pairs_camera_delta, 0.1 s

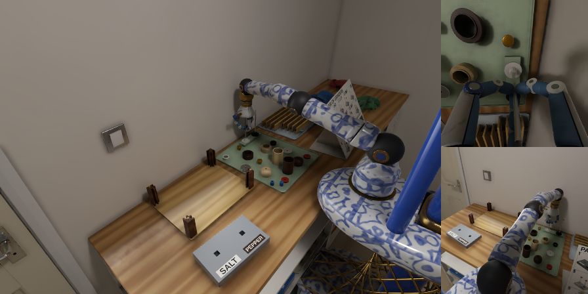R 139 -98 1398, 4 81 59, -30 -55 78, 5, tips 0 -10 133, 9 6 132, -9 5 132. Base. Camera 812, -6 -82 -56

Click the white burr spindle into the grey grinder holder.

position x=+0 y=+0 z=+0 grip=-5 thumb thumb_x=+0 thumb_y=-1 thumb_z=+0 index index_x=+0 index_y=-1 index_z=+0 middle middle_x=+4 middle_y=-2 middle_z=+0 | base forward=+0 left=+0 turn_left=+0.0
